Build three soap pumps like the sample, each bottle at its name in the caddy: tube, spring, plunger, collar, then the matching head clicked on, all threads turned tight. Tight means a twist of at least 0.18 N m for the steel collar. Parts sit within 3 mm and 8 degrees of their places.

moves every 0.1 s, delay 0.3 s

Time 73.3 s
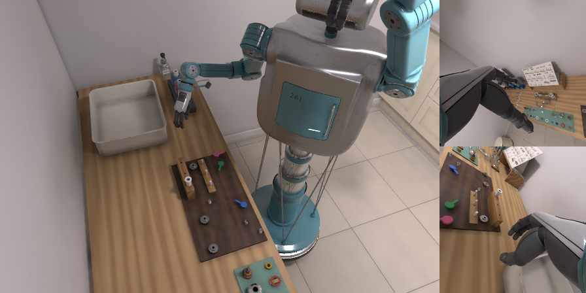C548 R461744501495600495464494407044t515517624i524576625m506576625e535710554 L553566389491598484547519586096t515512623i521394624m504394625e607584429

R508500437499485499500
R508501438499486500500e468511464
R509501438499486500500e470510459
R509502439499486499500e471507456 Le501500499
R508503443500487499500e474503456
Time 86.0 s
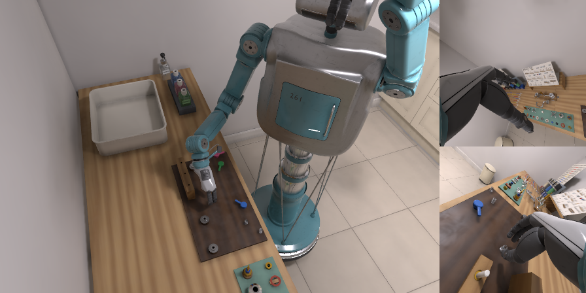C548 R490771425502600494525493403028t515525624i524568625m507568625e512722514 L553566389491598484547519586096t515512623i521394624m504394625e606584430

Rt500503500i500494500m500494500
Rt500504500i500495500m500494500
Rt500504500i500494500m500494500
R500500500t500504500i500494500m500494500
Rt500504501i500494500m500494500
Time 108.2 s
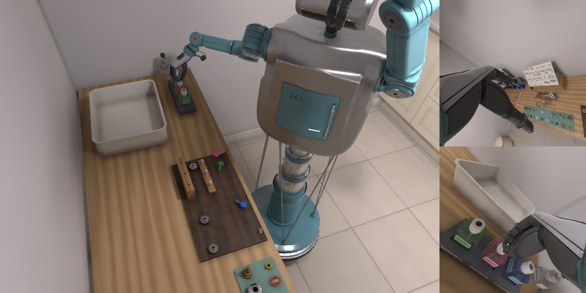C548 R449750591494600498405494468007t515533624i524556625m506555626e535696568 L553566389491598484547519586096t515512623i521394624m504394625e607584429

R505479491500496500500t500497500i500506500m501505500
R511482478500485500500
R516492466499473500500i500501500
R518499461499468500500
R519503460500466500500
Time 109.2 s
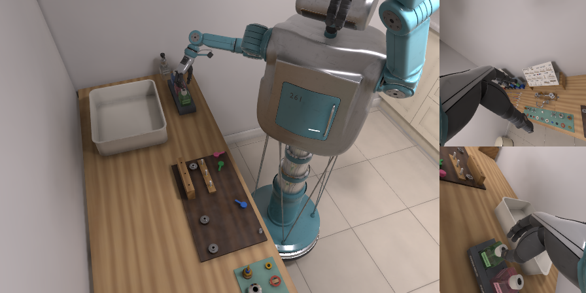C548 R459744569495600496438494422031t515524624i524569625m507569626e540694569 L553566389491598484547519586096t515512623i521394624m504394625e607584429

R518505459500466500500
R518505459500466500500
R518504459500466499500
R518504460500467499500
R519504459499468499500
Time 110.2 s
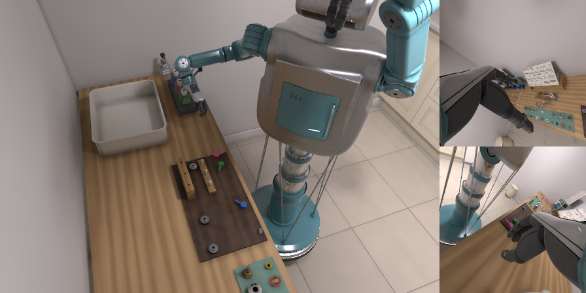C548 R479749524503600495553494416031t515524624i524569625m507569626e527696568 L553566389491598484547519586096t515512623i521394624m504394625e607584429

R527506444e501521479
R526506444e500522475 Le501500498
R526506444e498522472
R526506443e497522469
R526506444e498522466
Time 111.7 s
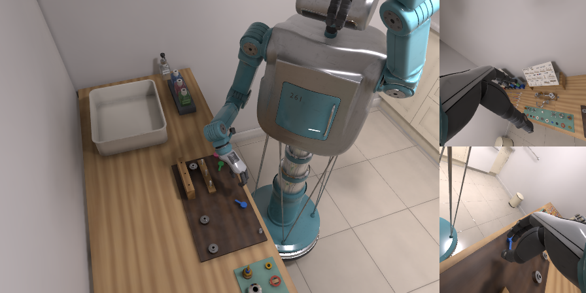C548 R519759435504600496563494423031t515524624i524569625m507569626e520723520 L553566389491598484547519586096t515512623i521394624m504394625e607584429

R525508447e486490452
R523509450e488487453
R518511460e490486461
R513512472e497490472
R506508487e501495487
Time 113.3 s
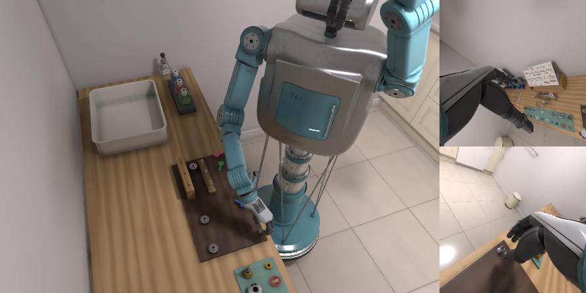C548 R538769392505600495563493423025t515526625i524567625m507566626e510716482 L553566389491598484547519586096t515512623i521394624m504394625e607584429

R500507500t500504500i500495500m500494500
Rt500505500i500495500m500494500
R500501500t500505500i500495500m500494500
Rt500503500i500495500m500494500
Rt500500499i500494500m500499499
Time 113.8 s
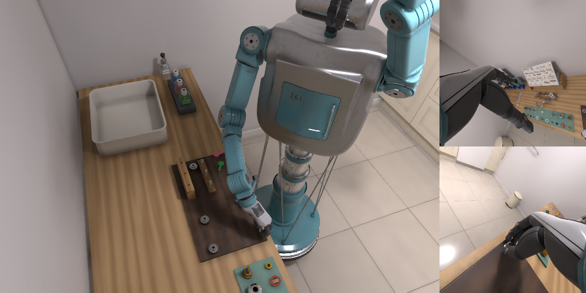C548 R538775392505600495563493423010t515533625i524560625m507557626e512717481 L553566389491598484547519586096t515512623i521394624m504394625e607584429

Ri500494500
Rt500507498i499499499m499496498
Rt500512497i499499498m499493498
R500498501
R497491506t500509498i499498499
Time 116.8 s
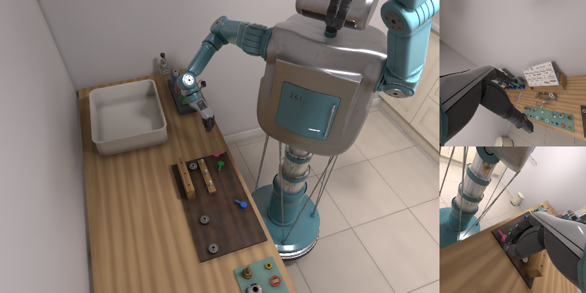C548 R486752506504600494559492420003t515536625i523554625m506554626e506675574 L553566389491598484547519586096t515512623i521394624m504394625e607584428

R485496535501534500500e551528487
R485496535501534500500e541522486
R485496535501534499500e532510490 Le501500498
R484496535500534500500
R484495534500534500500t498509497i500497500
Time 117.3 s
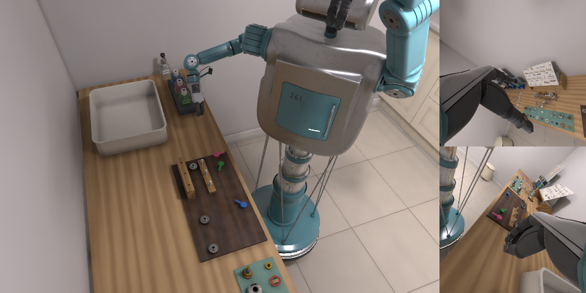C548 R476749529500600493502493400003t515536625i523554625m506554626e539690572 L553566389491598484547519586096t515512623i521394624m504394625e606584430

R484495534500534500500t498511496i500497499
R483495535501534500500t498509497
R483495535501534500500i499498499
R484495535500533501500
R484496535500533501500t498511497i499497499
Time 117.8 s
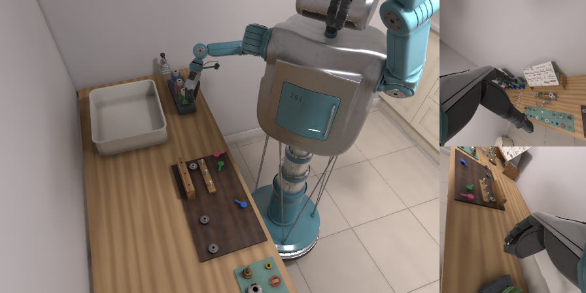C548 R468746546497600494448493415003t515536624i524554625m506554626e549691570 L553566389491598484547519586096t515512623i521394624m504394625e607584429

R484497534501534500500m500492496
R484499532501532500500
R486503528500529500500t499511496
R490504520500521500500
R496502509500510501500
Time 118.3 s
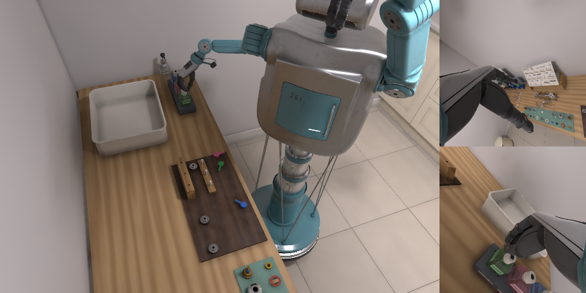C548 R460744565494600497408494461003t515536625i523554625m506554626e554691568 L553566389491598484547519586096t515512623i521394624m504394625e607584429

hold
R500500499501500500500t499510497i500498499m499493496
Rt498508498i500499500m500493497
hold
hold
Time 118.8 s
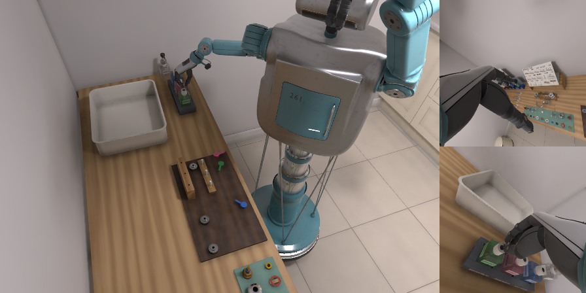C548 R457745572493600499401493485003t515536624i524554625m507554626e554694566 L553566389491598484547519586096t515512623i521394624m504394625e607584429

hold
R499506500
R498510500
R499509500499500500500
R499505500t499509497
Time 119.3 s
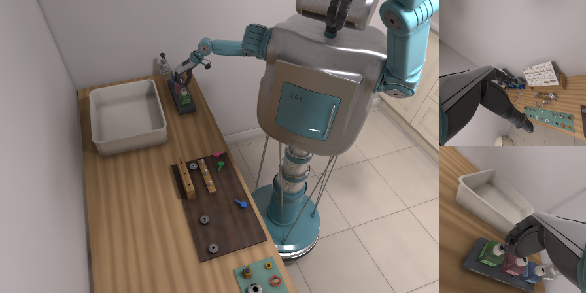C548 R456745572493600499401493485004t514536625i524554625m508555627e553694566 L553566389491598484547519586096t515512623i521394624m504394625e607584429

R500504500
R500504500
R500504500
R500503499
hold
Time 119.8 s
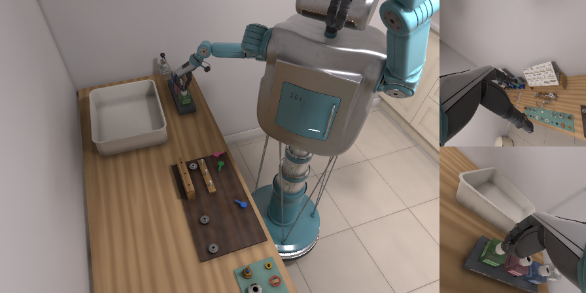C548 R456749572493600498401493485004t515536625i524554625m508555627e552695565 L553566389491598484547519586096t515512623i521394624m504394625e607584429

R500501500
Rt500510497i499498499m498492496
hold
Rt501512496m499491495
Rt500510497m500492496
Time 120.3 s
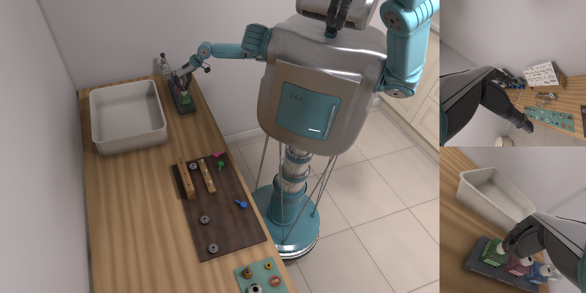C548 R456750572493600498401493485004t515536625i524554625m507555627e552696565 L553566389491598484547519586096t515512623i521394624m504394625e607584429

Rt500509498i500499500m500493497
hold
Rt499507498m499495498
Rt500502499i500499499m500498499
R500501500500499500500t500499500i500500499m500501500
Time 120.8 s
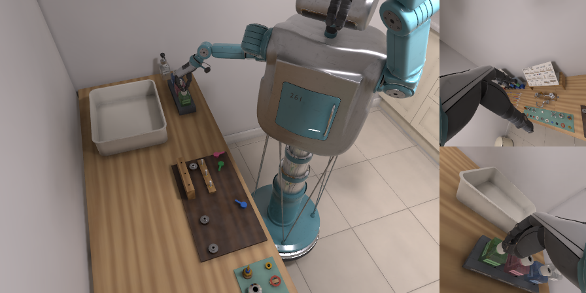C548 R456750572493600498401493485004t516535625i524554625m507554626e552696565 L553566389491598484547519586096t515512623i521394624m504394625e607584429

Rt500499500i500502500
R500501500500501500500t500499500i500503500m500502500
Rt500498499i500503500m500503500
Rt500495499i500506500m500508499
R500500500t500489499i500511500m500516499
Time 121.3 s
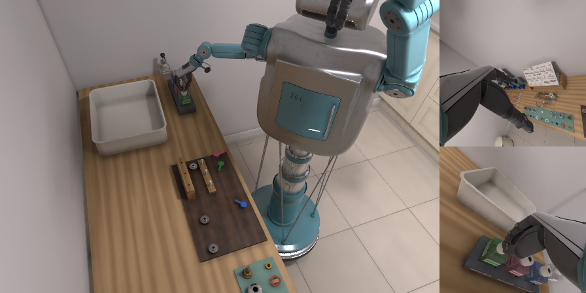C548 R456750572493600498401493484007t516534625i524555625m507555626e552696565 L553566389491598484547519586096t515512623i521394624m504394625e607584429

R500498500i500511501m500515500
R500487500t500495500m500508500
R500478500m499501500
R500483500i500501500
R500493500
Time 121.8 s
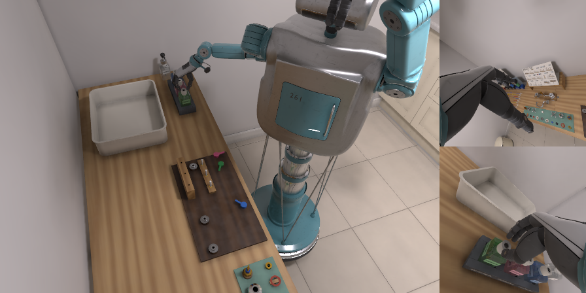C548 R456749572493600498401493486030t516524624i524567625m507571625e552696565 L553566389491598484547519586096t515512623i521394624m504394625e607584429

Rm500499500
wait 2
Rt499497501i499506501m500496498
Rt499486502i497518502m499483487
Rt500473501i495529500m499474467
Rt500469498i493529497m500481461
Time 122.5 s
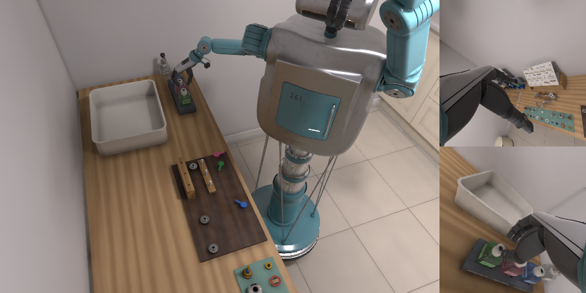C548 R456744572493600499401493486031t516524624i524569626m506570625e553693567 L553566389491598484547519586096t515512623i521394624m504394625e607584429

Rt500477497i494519496m501492469
Rt500488497m501499481
hold
Rm500499494
hold
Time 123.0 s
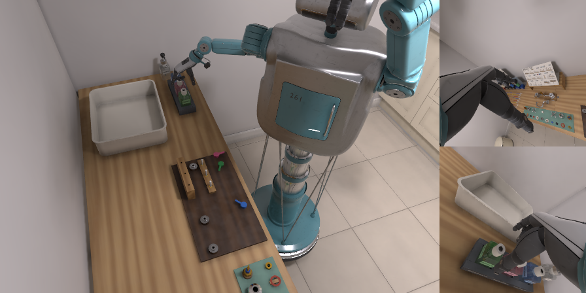C548 R456744572493600499401493485066t515492624i517603625m506544585e553693567 L553566389491598484547519586096t515512623i521394624m504394625e607584429

Rm500500499
hold
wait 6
R503497487500496500500t500508502i499490502
R507495472500492500500t500514502i499485502
R512499458500487500500t500515501i500484501
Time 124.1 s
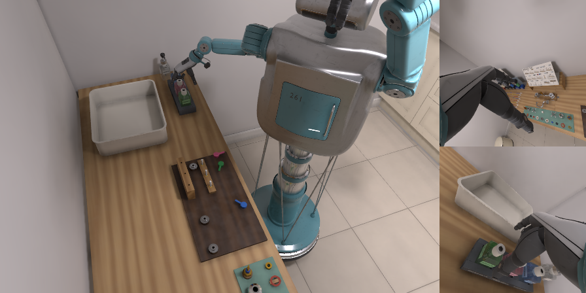C548 R456744572493600499401493485072t515488623i515605624m506544574e553693567 L553566389491598484547519586096t515512623i521394624m504394625e607584429

R515505448500482500500t500511500i500488500e508506492
R516510442500479499500t500509500i500489500
R515512441500479499500t500511500i500488500
R515512441500479500500t500511500i500488500
R516512440500478500500t500509500i500489500
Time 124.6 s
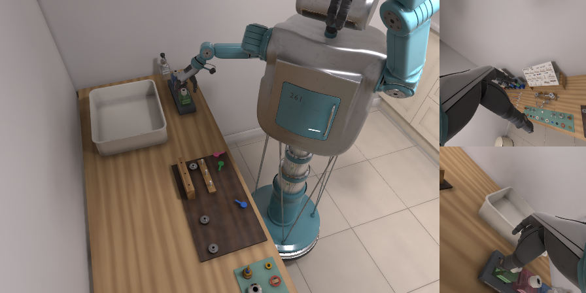C548 R461744552494600497407493464046t515504625i515586625m506544574e557694565 L553566389491598484547519586096t515512623i521394624m504394625e607584429

R516512440500478500500t500509500i500495500
R516512441500479499500t500509500i500496500
R516512441500479499500t500502499i500495499m500500499e485515491
R515512440499479500500t500501500i500498500m500500499e477512496
R515512440499478500500t500501500i500499500m500500501e463502508 Le500500501
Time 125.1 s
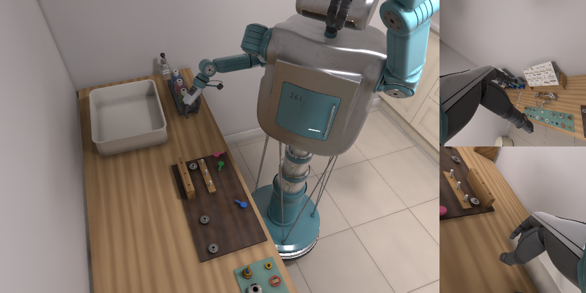C548 R469751520495600496428494431024t515519625i515572626m506544574e555698561 L553566389491598484547519586096t515512623i521394624m504394625e607584429

R516512441500478500500t501506499i501496499m500500499e454500508
R516513443500480499500t500502500i500501500m500500501e457509496
R514514447500481499500t500501500i500501500e460514487
R511515459500484500500m500500501e468512485
R507514471500488500500
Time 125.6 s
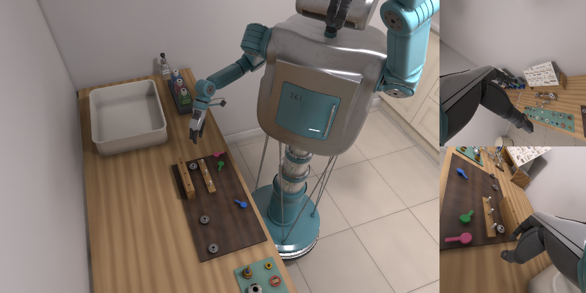C548 R477757488497600495461495408017t515524624i516568625m506543574e540703562 L553566390491598483547519586096t515512623i521394624m504394625e607584429

R504508485499494500500
hold
hold
R500500500
hold
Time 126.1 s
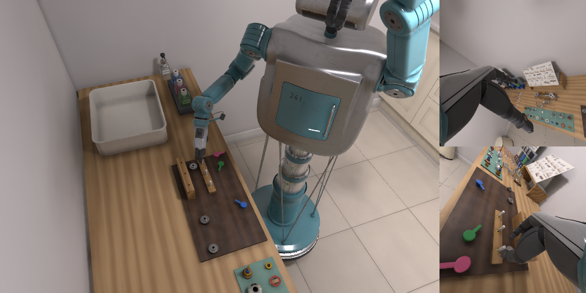C548 R481763471498600495481495402018t515523625i515570625m506543574e526708555 L553566389491598484547519586096t515512623i521394624m504394625e607584429

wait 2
R500509500t500506500i500496500
R500517500500500499500
R499518500i500496500
R499515500t500505500i500496500
R500512500t500504500i500496500
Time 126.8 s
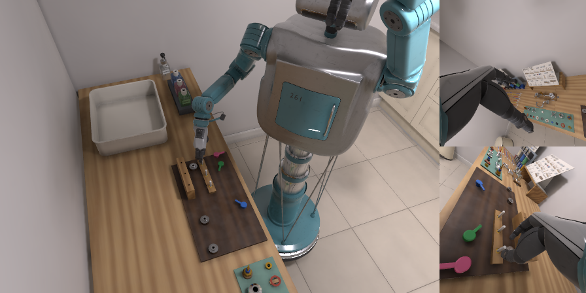C548 R481765471498600495481494402017t515524625i515569625m506543574e526709555 L553566389491598484547519586096t515512623i521394624m504394625e607584429

R500507500t500504500i500495500
R500503500t500505500i500495500
Ri500495500
Rt499505500i500495500
Rt500505500i501495500
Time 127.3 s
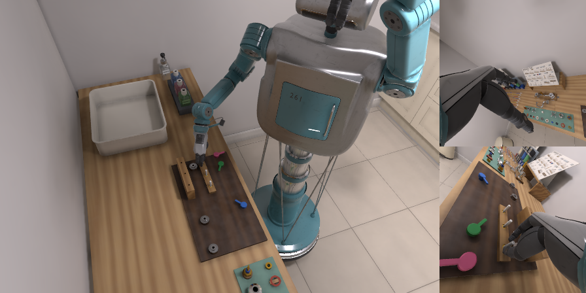C548 R481772471499600494481494402006t516532625i516563625m506543574e525710553 L553566389491598484547519586096t515512623i521394624m504394625e607584429

Rt500505500i501495500
Rt500502499i500497499
Rt501506497i501494497m500500498
R500499501t501510496i502490496m500500497
R500490502t501511496m500500497
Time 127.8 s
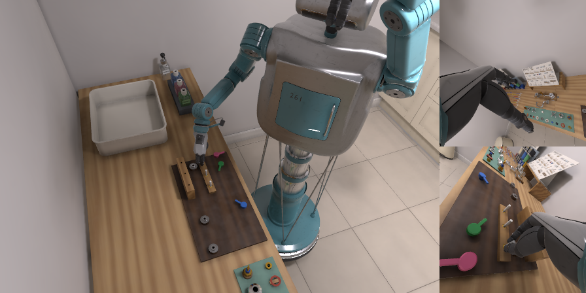C548 R481772471499600494481494402000t515537625i516557626m506543574e525710553 L553566389491598484547519586096t515512623i521394624m504394625e607584429

R499479506m500500497
R494474522500506500500m500500497e510488516
R489474538500513500500t501509497m500500497
R486477550500517500500m500500497
R484479555500518500500
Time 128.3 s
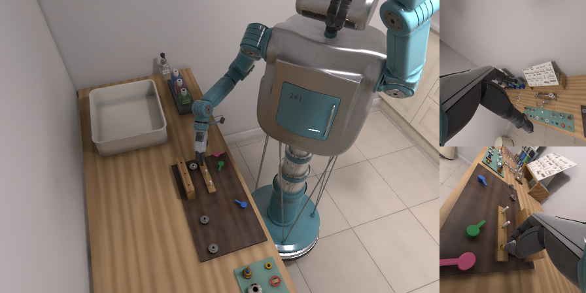C548 R481766473499600494480494402000t515539624i517556625m506544571e527707557 L553566389491598484547519586096t515512623i521394624m504394625e607584429

R484481556500519500500m500500497
R484482556500519500500
R484482556501519500500m500500497e525479512
R484482557501519500500
R484484557500519500500
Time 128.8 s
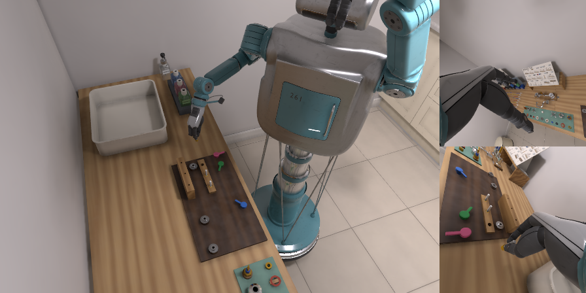C548 R474755498498600494453494412000t515539624i517556625m506544567e538696568 L553566389491598484547519586096t515512623i521394624m504394625e607584429

R483486558500519500500t502509497m500501498e519491502
R483487558501519501500e518505493 Le499500502
R484489558501519500500e514510490
R484490558500519500500e506514489
R483492558500519500500e500511493
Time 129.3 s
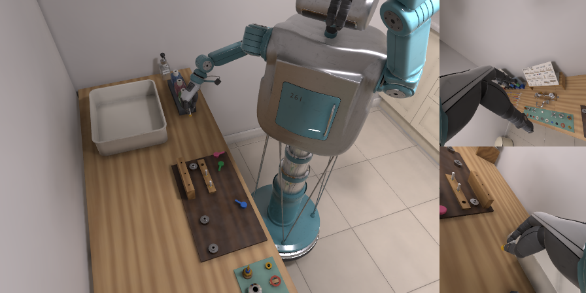C548 R466746529497600496425494434000t515539624i517556625m506544564e550686572 L553566389491598484547519586096t515512623i521394624m504394625e607584429

R483494559501519500500e494504499
R483495559501518500500e489507498
R483497559501518500500e485508498
R483499558501519500500
R482499559501519500500
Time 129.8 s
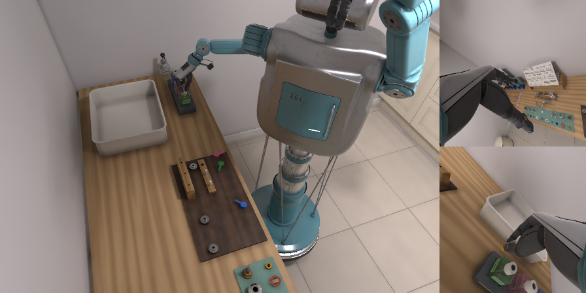C548 R457741560495600497407495463000t516539624i517556625m506545563e552691569 L553566389491598484547519586096t515512623i521394624m504394625e607584429

R482499559501519500500
R483500557501519501500
R484502553501517501500
R487506542501514500500
R490508529502510500500
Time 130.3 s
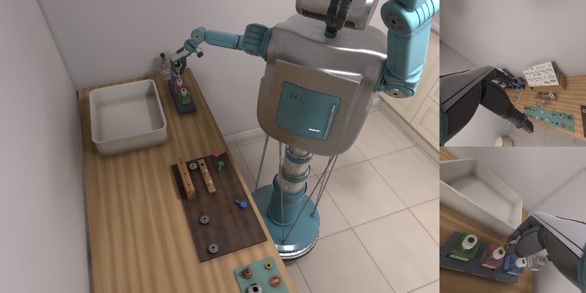C548 R448740595495600499400495500000t516539624i517556625m506545563e539691571 L553566389491598484547519586096t515512623i521394624m504394625e607584428

R494506515502506500500
R498502505
hold
hold
hold
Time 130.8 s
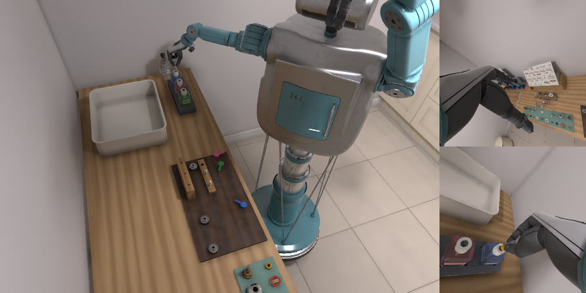C548 R443743612494600500402495519000t516539624i517556625m506545563e531689573 L553566389491598484547519586096t515512623i521394624m504394625e607584428

hold
hold
R499505499501500502500
R498509499502500504500
R498509499
R499506500
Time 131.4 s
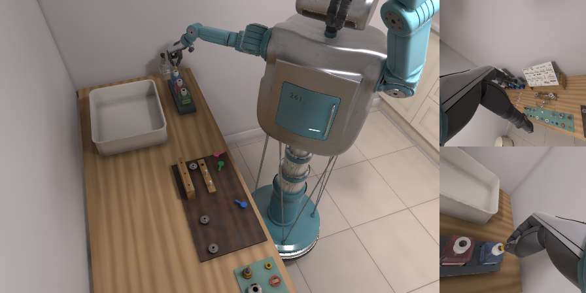C548 R443743612495600501402494520000t516539624i517556625m506545563e531689573 L553566389491598484547519586096t515512623i521394624m504394625e607584428

R499506500
R500507500
R500506500
R500504500
R500502500
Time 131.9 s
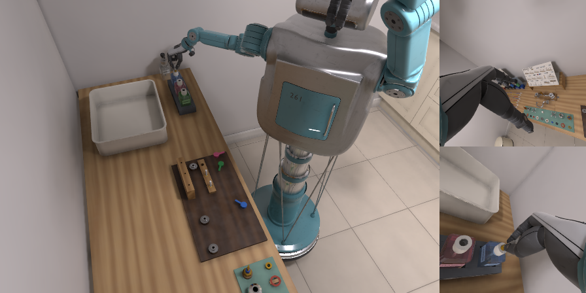C548 R443747612491600503402491520000t516539624i517556625m506545563e531692571 L553566389491598484547519586096t515512623i521394624m504394625e607584428

R500501500
hold
hold
hold
R500500500500499500500t501505499i500495499
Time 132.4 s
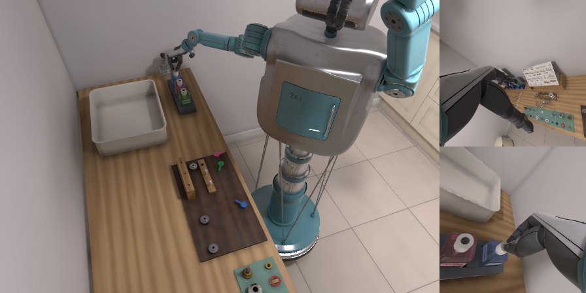C548 R442749612491600503402491520000t516539624i517556625m506545563e531693570 L553566389491598484547519586096t515512623i521394624m504394625e607584428

Rt500501500i500499500
Rt500499500i500501500
R500500500500501500500t500498500i500502500
Ri500502499
Rt500497500i500503500
Rt500492500i499508500m500499504
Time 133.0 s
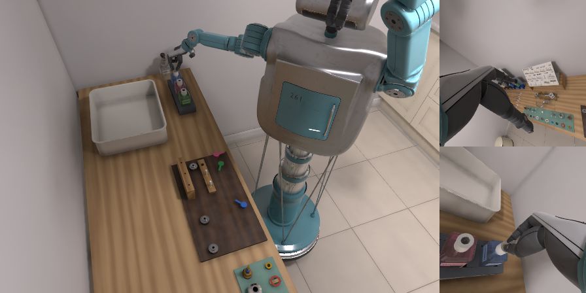C548 R442748612491600503402491519000t516537624i517557626m506545563e530693570 L553566389491598484547519586096t515512623i521394624m504394625e607584428

R500498500t500489500i499511500
R500485500t500490500m500499508
R501472498500499500500i499505500
R505468485500497500500m500500506
R509472470499493500500m500500502e520504497
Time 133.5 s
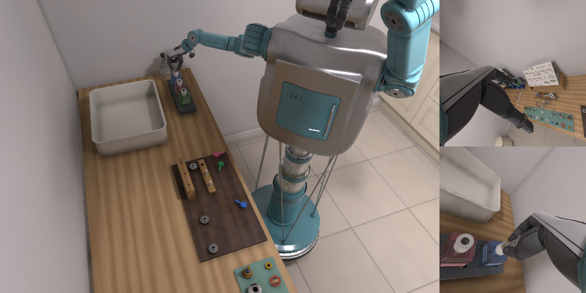C548 R442748612491600503402491520009t516530624i516565626m506544566e531693570 L553566389491598484547519586096t515512623i521394624m504394625e607584428

R514486455499488500500m500500502e523514490
R516500445500484499500m500500502e525514488
R518509440500482499500
R518511439499482499500
R518512439499481499500
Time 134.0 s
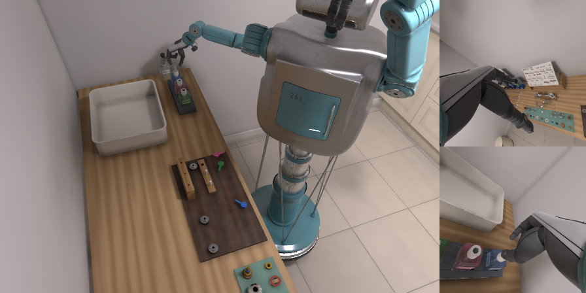C548 R446735600490600502401490510018t515524624i515570626m506543572e540693570 L553566389491598484547519586096t515512623i521394624m504394625e607584429

R518512439499481499500
R518512439499482500500
R517512439499482500500
R517512439499481499500e509503493
R517511439499481499500e506496501
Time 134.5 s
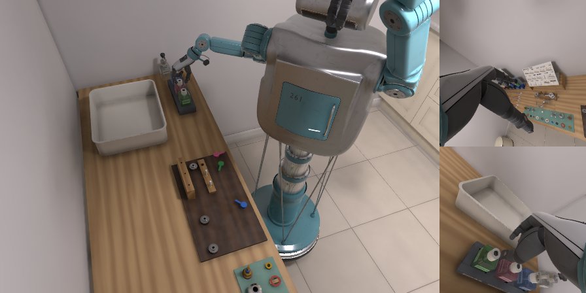C548 R455740568492600499403492477018t515524624i515570626m507543574e552697564 L553566389491598484547519586096t515512623i521394624m504394625e607584429

R518511439500482499500e503494504
R518512440500482499500e498497504 Le499500502
R518511440499482499500
R518511440499482499500
R517510439500482500500
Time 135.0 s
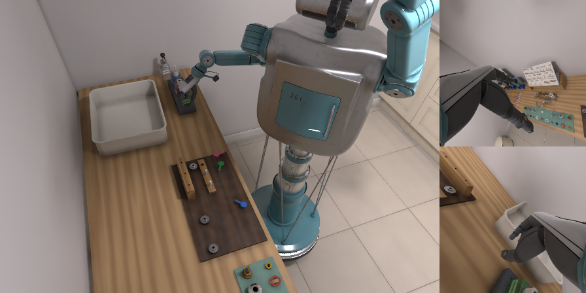C548 R464746535493600497416493447018t515524624i515570626m507543574e557698561 L553566389491598484547519586096t515512623i521394624m504394625e607584428

R517510440500482500500e482512494
R517510440500482499500e469504506
R517511440500482499500e457501510
R518511441500482499500e459509497
R518511441499482499500
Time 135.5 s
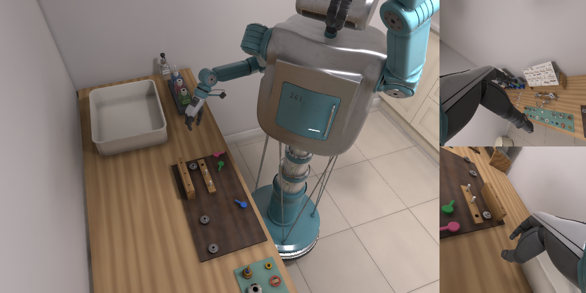C548 R473752503495600496438494422018t515524624i515570626m507543574e551703558 L553566389491598484547519586096t515512623i521394624m504394625e607584429

R517512442499483499500
R516513446500484500500
R512513457500486500500
R508513470500490500500
R504508485500495500500
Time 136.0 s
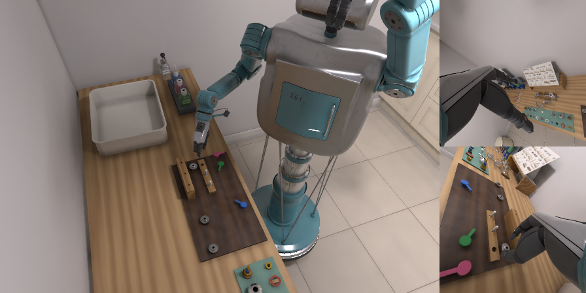C548 R482758471498600495466494406018t515524624i515570626m507543574e532710554 L553566389491598484547519586096t515512623i521394624m504394625e607584429

R502503495
hold
hold
hold
hold
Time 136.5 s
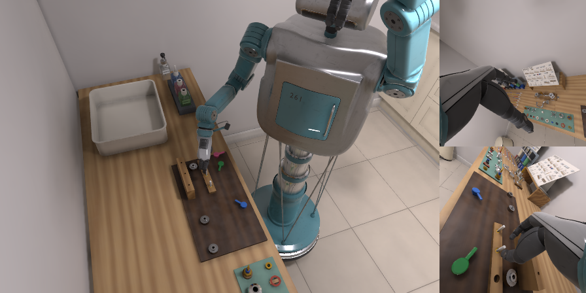C548 R486763457499600495481495402018t515524624i515570626m507543574e525715545 L553566389491598484547519586096t515512623i521394624m504394625e607584429

hold
R500508500t500505500i500495500
R500516501499499500500
R501518500t500505500i500494500
R501516500t499504500i500494500
R500512500t499504500i500494500
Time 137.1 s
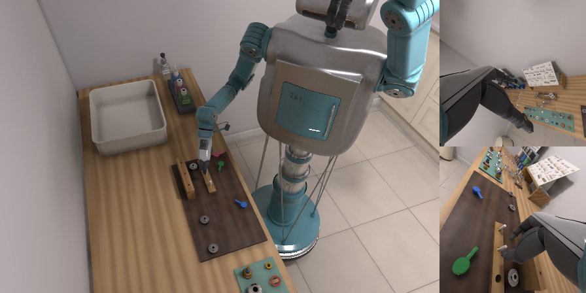C548 R486766457499600495481495402015t515526624i515568626m507543574e525715545 L553566389491598484547519586096t515512623i521394624m504394625e607584429

R499507500t500504500i501494500
R500503500t500504500i501494500
Rt500504500i501494500
Rt500504500i500494500
Rt500505500i500494499
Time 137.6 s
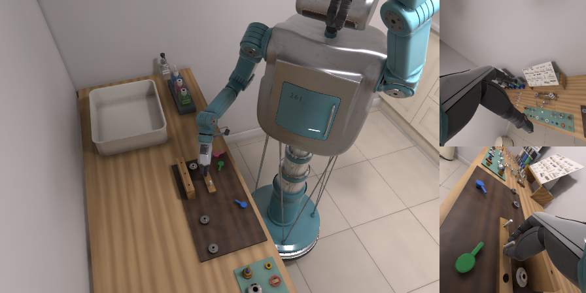C548 R486772457499600494482494402004t515532624i516559626m507543574e525715544 L553566389491598484547519586096t515512623i521394624m504394625e607584429

Rt500501500i500497499
Rt500505498i501494497m500500499
Rt501509496i502490496m500500497
R500498501t501510496
R499489502t501510497m500500497e502500502
